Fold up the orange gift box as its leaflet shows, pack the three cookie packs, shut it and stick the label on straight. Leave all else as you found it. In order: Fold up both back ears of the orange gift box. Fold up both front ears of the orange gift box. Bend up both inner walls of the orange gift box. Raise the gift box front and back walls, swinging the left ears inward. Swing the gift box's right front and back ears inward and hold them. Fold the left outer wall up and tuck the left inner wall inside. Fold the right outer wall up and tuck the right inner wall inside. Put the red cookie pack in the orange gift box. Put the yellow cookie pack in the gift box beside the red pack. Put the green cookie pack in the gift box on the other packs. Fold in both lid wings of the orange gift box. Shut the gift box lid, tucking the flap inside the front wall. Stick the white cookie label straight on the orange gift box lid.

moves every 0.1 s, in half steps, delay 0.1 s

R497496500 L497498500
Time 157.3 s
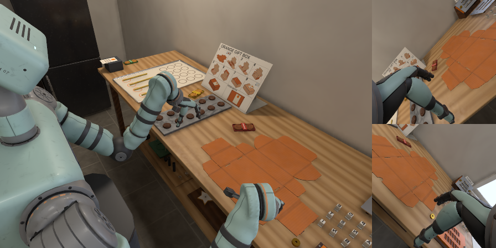C537 R551655338500600500581500558080t513490603i518589604m503590605e492658286 L498634427500600500419500441081t513510603i518411604m503411605e435647401

B503498500
B512493499
B524485498
B534479498
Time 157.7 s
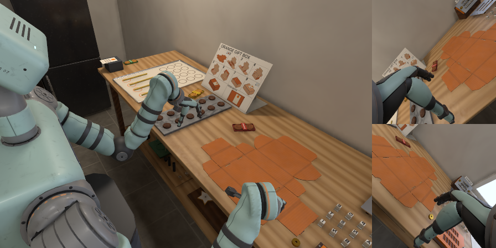C537 R554654338500600500581500558080t513490603i518589604m503590605e495658287 L501634427500600500419500442081t513510603i518411604m503411605e438647401

B542474497
B548470497
B552468497
B551468497
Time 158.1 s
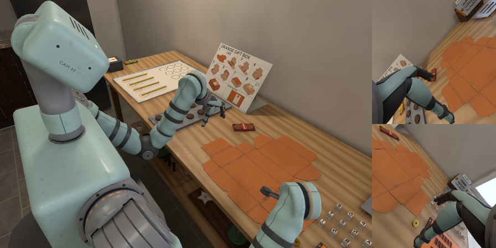C537 R578655338500600500582500558080t513490603i518589604m503590605e515658287 L526635428500600500418500442081t513510603i518411604m503411605e459647402

B547470497
B541474497
B533480497
B523486498
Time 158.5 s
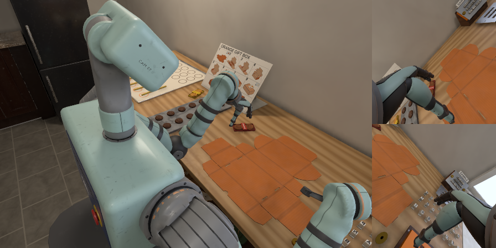C537 R602655338499600500582500557080t513490603i518589604m503590605e539658288 L551635428499600500418499443081t513510603i518411604m503411605e484647403

B511493499
hold
hold
L493494499
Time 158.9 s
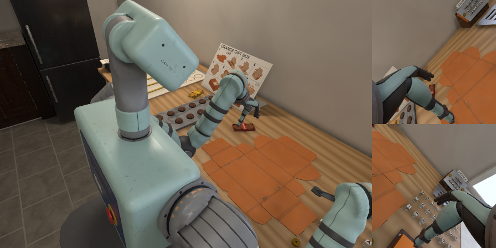C537 R606655338500600500582500557080t513490603i518589604m503590605e546658288 L555634428500600500418500443081t513510603i518411604m503411605e492647403

hold
hold
hold
hold
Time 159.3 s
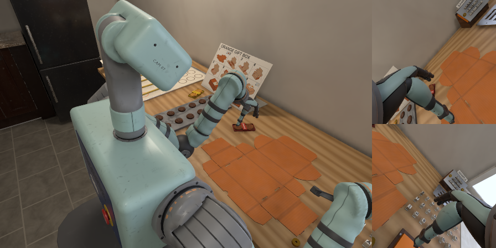C537 R607655338499600500582500557080t513490603i518589604m503590605e546658288 L556634428499600500418500443081t513510603i518411604m503411605e492647403

hold
hold
R497504500e508500486 L497504500e497508520
R499520502e520506465 L499522502e492522542
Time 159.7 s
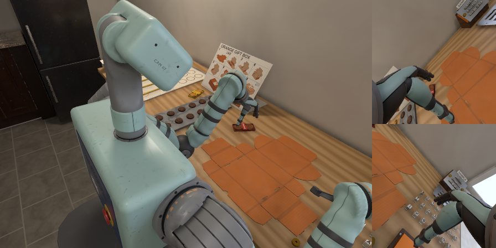C537 R606655338500600500582500557080t513490603i518589604m503590605e546658288 L555634428500600500418500443081t513510603i518411604m503411605e492647403

R499538502e527514450 L500538503e489538555
R499548502e530516442 L500548503e488544560
R500548500e532510441 L499550502e493546548
R497540500e535504443 L494542501e502546520
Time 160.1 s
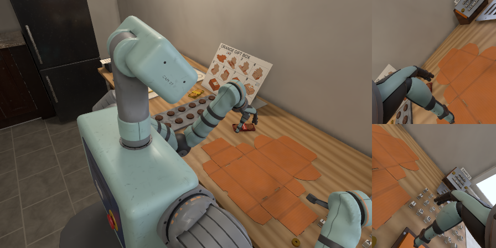C537 R607665338500600499582501557080t513490603i518589604m503590605e550661277 L556644428499600500418500443081t513510603i518411604m503411605e489654414

R496530499e538492446 L494530498e511542512
R496516499e544476448 L496516499e520534501
R496502499e535462459 L497502500e515516497
Re516472480 Le506500499
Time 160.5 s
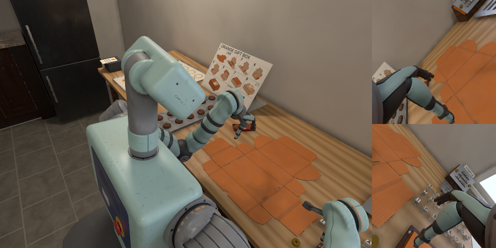C537 R606671338500600500582500557080t513490603i518589604m503590605e558659265 L555651428500600500418500443081t513510603i518411604m503411605e491664417

L494494498
hold
hold
hold
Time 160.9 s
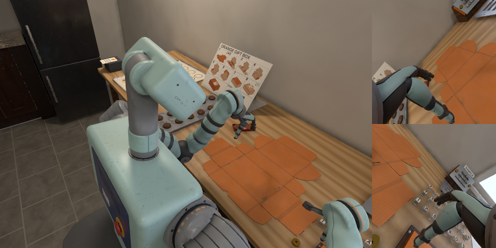C537 R606671338500600500582500557080t513490603i518589604m503590605e560655262 L555650428500600500418500443081t513510603i518411604m503411605e492665416

Li499500500m500508500
Li497500500m500529494
Li496500500m501547476
Li496500500m502542464
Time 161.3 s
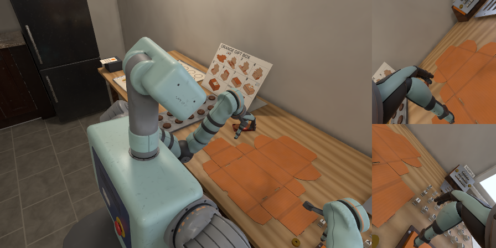C537 R606671338500600500582500557080t513490603i518589604m503590605e560655262 L555650428500600500418500443077t513510603i516411604m503430603e492664416

R497496500 Lm502524467
hold
hold
Lm500500495
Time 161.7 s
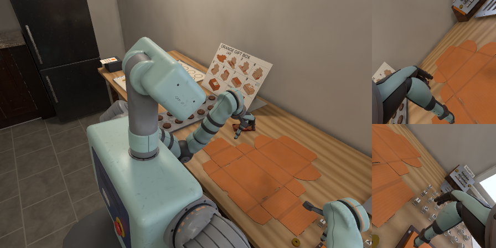C537 R606671338500600500582500557080t513490603i518589604m503590605e560655262 L555650428500600500418500443060t513511603i513412604m505463567e492665416

hold
Ri499500500m500492500
Ri497500500m500471494
Ri496500500m501453476
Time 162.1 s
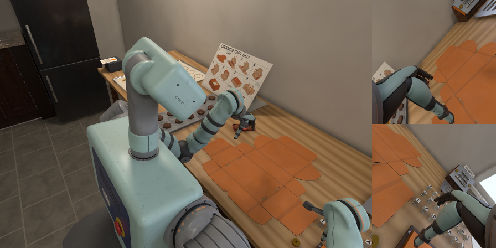C537 R606671338500600500582500557080t513490603i517589604m503585605e560655262 L555650428500600500418500443060t513511603i513412604m505463563e492665416

Ri496500500m502458464
Rm502476467
hold
Rm500498493
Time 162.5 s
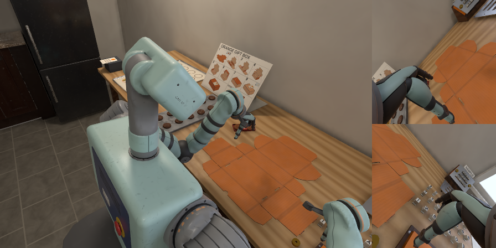C537 R606671338500600500582500557060t513490603i513588604m505537569e560655262 L555650428500600500418500443060t513511603i513412604m505463563e492665416

Rm500500495
R496498505501496498500t500503501i500496501 L498500503500504497500t500497501i500504501
R495498519504482498500t500508501i500491498 L498506512499518494500t500492501i500509498e467494571
R495498532507470498500t500511497i500488492 L498514516498530493500t500489497i500512492e449492597
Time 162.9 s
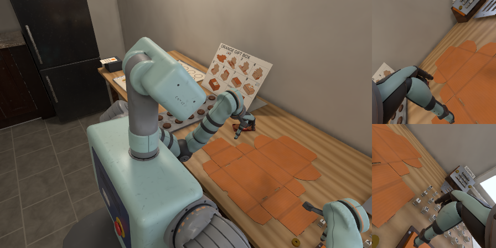C537 R606671339500600501581499559057t513491604i513584605m505537563e560656262 L556651428501600500416501446057t513509604i513416605m505463563e491665417

R495498539510466497500t500511492i500490489 L497518520498534493500t500489492i500510489e446494577
R495498539510466497500t500511488i500492488 L498518519497536490500t500489488i500508488
R497498536510466497500t500508490i500497494 L499514517499536489500t500492490i500503494
R495500535508466499500t500505493i500497496 L499516517497536490500t500495493i500503496
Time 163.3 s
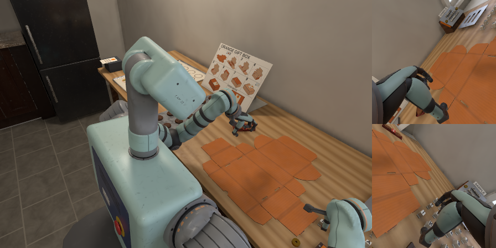C537 R606671347501600507563494577035t513506596i513570594m505537563e560658265 L556655432506600498405505469035t513494596i513430594m505463563e480664433

R495500535508466499500t500503499i500498499 L501516518497534490500t500497499i500502499
R497500536510466497500t500499500i500500499 L499516520497534490500t500501500i500500499
R496500538510466497500t500500499 L499518520499534492500t500500499
R496500538510466497500t500501499i500500499e507510536 L499518520500534490500t500499499i500500499
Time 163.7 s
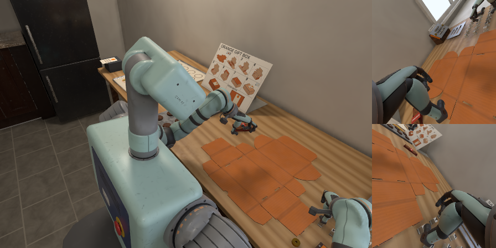C537 R606672355499599514541488591031t513509592i513569592m505537563e562658270 L557659436512599494401512495031t513491592i513431592m505463563e473665437

R497498536510466497500t500501499e509508537 L501518518499534489500t500499499
R496498538510466497500e513504538 L501516518497536490500
R496500538510464497500e513500541 L501516518499536492500
R497500536510466497500i500500501e512498543 L501516518500534490500i500500501
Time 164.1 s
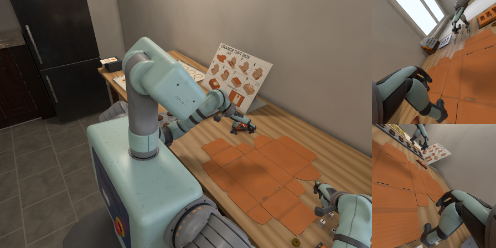C537 R605672364496598520515481597030t513510591i513568591m505537563e564660277 L558664440517598489404519521030t513490591i513432591m505463563e470666439

R497498536508466499500e514496544 L499516517500534490500
R495500535508466499500 L499518517499534492500
R496500538510466497500 L501518518499534492500
R497500536508466496500 L501516518499534492500
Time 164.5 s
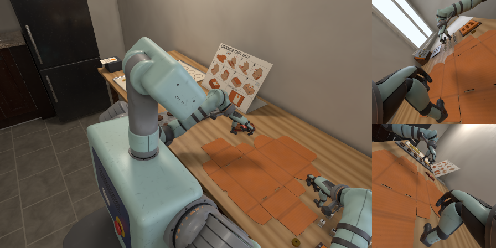C537 R605673372491596525489474596030t513510591i513568592m505537563e567659286 L558668444520596483414526545030t513490591i513431592m505463563e470665440

R497500536508466496500 L501516518499534492500
R497500536510466497500 L501518518499534492500
R497502536508466499500 L502520517500534490500
R496516530507470498500 L502530514499530492500
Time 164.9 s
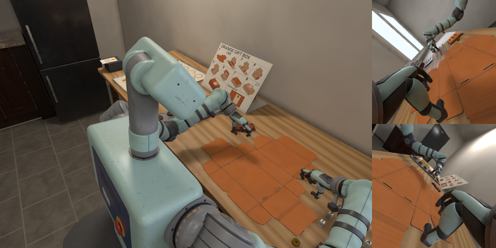C537 R605674381486595529464468588030t513510591i513568592m505537563e571656298 L559673448521595476431532565030t513490591i513432592m505463563e474661442

R495546519504482498500 L501554506499518494500
R494562511 L501564498
R495538503 L499540494
L497510498502500501500
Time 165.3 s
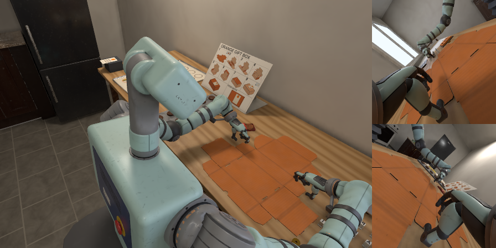C537 R604684385483594530454466582030t513510591i513568592m505537563e571655307 L560684449522594473440535572030t513490591i513432592m505463563e478659441

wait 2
L498496499
hold
R498494499 L497494498
R497492498 L497492498
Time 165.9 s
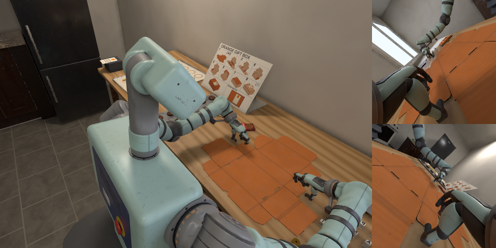C537 R604684385483594530454466582030t513510591i513568592m505537563e570656307 L560685449521594474440534573030t513490591i513432592m505463563e478659441

hold
hold
hold
R497500500 L498500499
R496504502 L500502497
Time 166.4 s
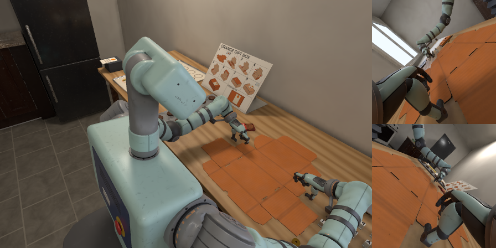C537 R604684385483594529454466582030t513510591i513568592m505537563e570656306 L560684449521594474440534573030t513490591i513432592m505463563e478659441

R496506502 L501504496
R496506502 L501506496
R496506502 L498506496
R496506502 L498506496
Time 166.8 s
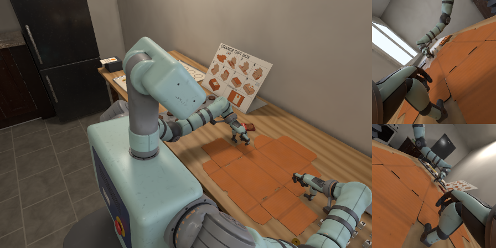C537 R604686386483594530454466582030t513510591i513568592m505537563e570656307 L561686449521594474440534573030t513490591i513432592m505463563e478660440

R494506501 L501506496
R494506501 L501506496
R496506502 L500504497
R496506502 L500504497
